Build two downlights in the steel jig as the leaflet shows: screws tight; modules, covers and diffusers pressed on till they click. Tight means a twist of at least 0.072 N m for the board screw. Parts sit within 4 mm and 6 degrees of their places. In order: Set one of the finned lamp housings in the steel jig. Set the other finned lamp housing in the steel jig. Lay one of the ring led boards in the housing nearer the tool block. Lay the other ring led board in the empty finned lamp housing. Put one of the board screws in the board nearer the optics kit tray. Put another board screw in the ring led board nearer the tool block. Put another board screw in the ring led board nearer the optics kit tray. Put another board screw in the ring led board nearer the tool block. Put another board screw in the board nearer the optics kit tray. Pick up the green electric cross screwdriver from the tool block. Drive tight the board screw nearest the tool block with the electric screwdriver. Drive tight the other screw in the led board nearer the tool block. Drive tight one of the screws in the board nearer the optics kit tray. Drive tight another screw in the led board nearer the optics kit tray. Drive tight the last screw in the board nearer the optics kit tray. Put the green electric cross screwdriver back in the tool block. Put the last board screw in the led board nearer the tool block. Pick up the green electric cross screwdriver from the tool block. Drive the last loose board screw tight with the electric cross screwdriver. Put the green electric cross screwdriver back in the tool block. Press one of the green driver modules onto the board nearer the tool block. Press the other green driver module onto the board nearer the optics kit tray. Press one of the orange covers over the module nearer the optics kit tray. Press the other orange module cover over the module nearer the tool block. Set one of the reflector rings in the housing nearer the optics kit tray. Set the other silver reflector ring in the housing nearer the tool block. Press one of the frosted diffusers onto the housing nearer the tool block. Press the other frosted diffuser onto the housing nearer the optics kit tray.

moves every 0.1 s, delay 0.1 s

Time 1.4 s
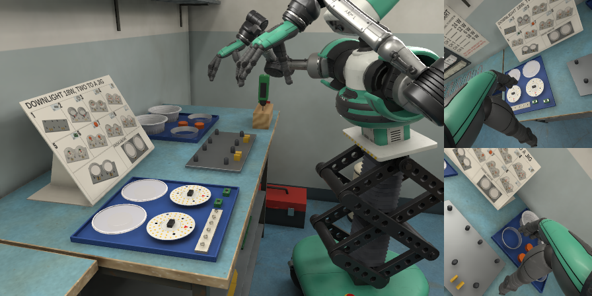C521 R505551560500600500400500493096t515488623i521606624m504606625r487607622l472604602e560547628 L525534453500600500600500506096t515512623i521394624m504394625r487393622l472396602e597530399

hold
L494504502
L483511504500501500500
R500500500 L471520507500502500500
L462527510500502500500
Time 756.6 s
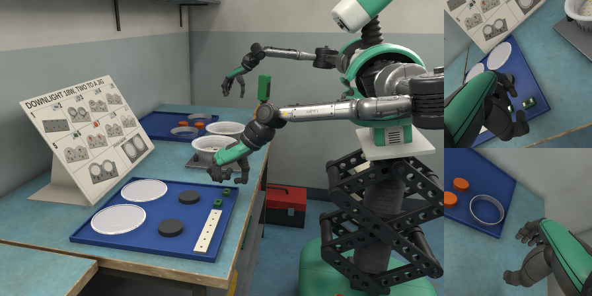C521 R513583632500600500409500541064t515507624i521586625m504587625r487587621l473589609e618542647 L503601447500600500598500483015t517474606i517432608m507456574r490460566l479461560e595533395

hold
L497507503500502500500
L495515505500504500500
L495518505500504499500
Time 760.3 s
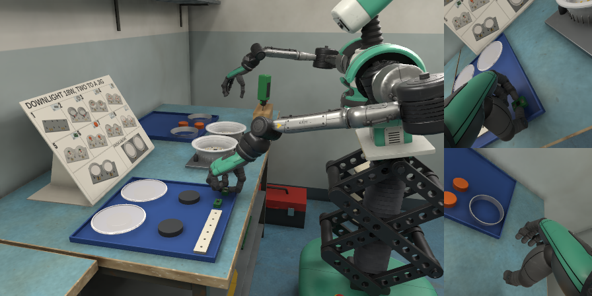C521 R513582632499600500409500541064t515507624i521586625m504587625r487587621l473589609e618542647 L501609449500600500597500477006t518468606i518439608m507455563r490459557l478458551e591535396

L500495500
hold
hold
hold
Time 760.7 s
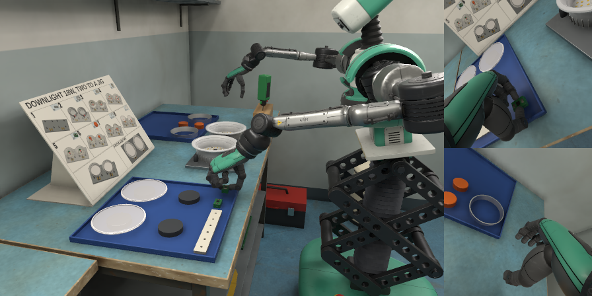C521 R513582632499600500409499541064t515507624i521586625m504587625r487587621l473589609e618542647 L501607449500600500597500477006t518468606i518439608m507455563r490457556l478458551e591534396

L501491507
L501483517
L501479531
L501481542
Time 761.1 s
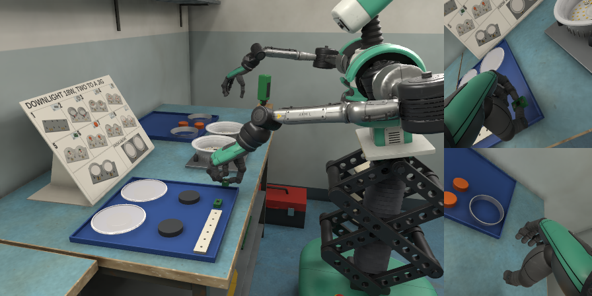C521 R513582632499600500409500541064t515507624i521586625m504587625r487587621l473589609e618542647 L501603452500600500597500477006t518468606i518439608m507455563r490457556l478458551e591535396

L501482549
L500482551
L500483552
L501485553500501500500
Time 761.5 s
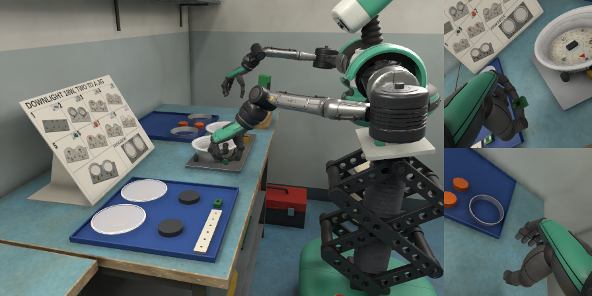C521 R513583632500600500409500541064t515507624i521586625m504587625r487587621l473589609e618542647 L501596471500600500597500477006t518468606i518439608m507455563r490457556l478458551e579540399

L501489553
L501492554e457515530
L501495554e457513535
L501497554e460513539
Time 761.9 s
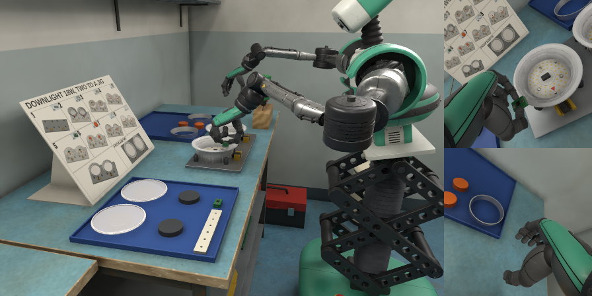C521 R513582632499600500409499541064t515507624i521586625m504587625r487587621l473589609e618542647 L502590496500600500597500477006t518468606i518439608m507455563r490457556l478458551e562548409

L502500554e463514542
L501499555e467510545
L501500554e470509548
L501499554e475507549
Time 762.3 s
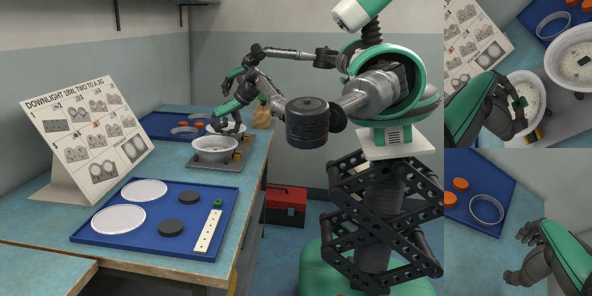C521 R513583632500600500409500541064t515507624i521586625m504587625r487587621l473589609e618542647 L502590516500600500597500477006t518468606i518439608m507455563r490457556l478458551e546553427

L502501554500501501500e479506550
L501500554e483503550
L501503551e487503549
L501507546e492503544
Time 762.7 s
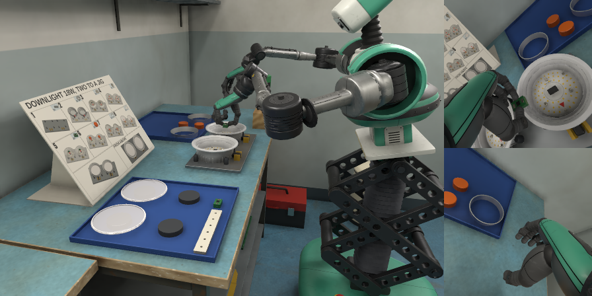C521 R513583632500600500409500541064t515507624i521586625m504587625r487587621l473589609e618542647 L502590542500600499597500476006t518468606i518439608m507455563r490457556l478458551e536555448

L501513534
L501517520
L501513507
L500505501
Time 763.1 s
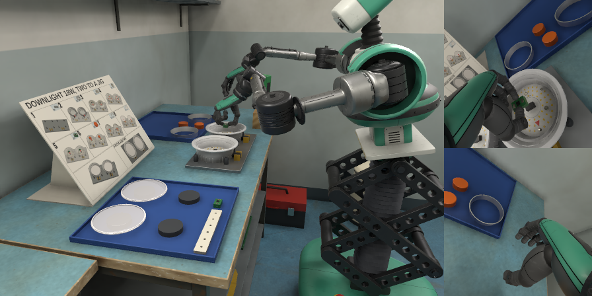C521 R513583632499600500409500541064t515507624i521586625m504587625r487587621l473589609e618542647 L503596554500600499597500476006t518468606i518439608m507455563r490457556l478458551e534557463

Lt498496497
hold
L500501500
L500507501502502499500
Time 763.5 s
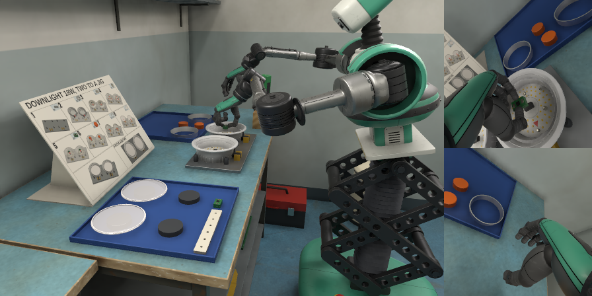C521 R513583632499600500409500541064t515507624i521586625m504587625r487587621l473589609e618542647 L502597554499600500597501476006t517468606i518439608m507455563r490457556l478458551e534558463

L500514501503503499500
L500515500
L501512500
hold
